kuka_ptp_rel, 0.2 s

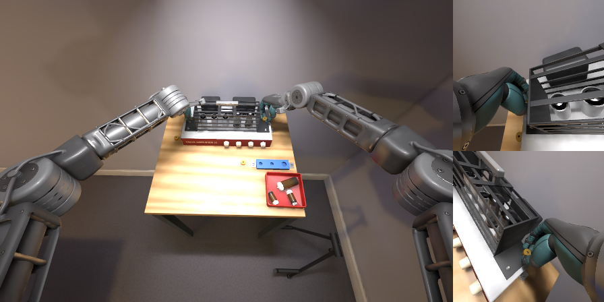R joints 86 27 -103 55 104 -39 -4, 735 -152 74, -4 9 -100, 87 48 0, 14, tips 15 33 125, 24 61 126, 6 63 125, -10 40 66. L joints 77 26 -86 66 47 -63 72, 735 168 75, 4 -9 -100, -94 -34 -1, 14, tips 15 -34 125, 24 -65 125, 6 -62 126, -10 -40 66. Torso joints 401. Head 1 59. Camera 228 1 649, 51 1 -86, 2 -100 0

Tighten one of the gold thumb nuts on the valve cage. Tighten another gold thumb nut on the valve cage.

R: PTP_REL {A1 -0.01, A2 -0.07, A3 0.03, A4 -0.11, A5 0.04, A6 -0.02, A7 -0.06}
R: GRIP(0.0)
R: SET_thumb({thumb_x 3.0, thumb_y 23.2, thumb_z -9.7})
R: SET_index({index_x -1.8, index_y -10.4, index_z -3.7})
R: SET_middle({middle_x -1.0, middle_y -10.5, middle_z -4.8})
R: SET_ring({ring_x 0.0, ring_y 0.0, ring_z -3.1})
L: PTP_REL {A1 0.02, A2 -0.03, A3 0.01, A4 -0.08, A5 0.02, A6 0.02, A7 -0.06}
L: GRIP(0.0)
L: SET_thumb({thumb_x 1.2, thumb_y -13.1, thumb_z -5.1})
L: SET_index({index_x -1.0, index_y 5.9, index_z -1.4})
L: SET_middle({middle_x -1.0, middle_y 7.0, middle_z -3.0})
L: SET_ring({ring_x 0.0, ring_y -0.2, ring_z -2.6})
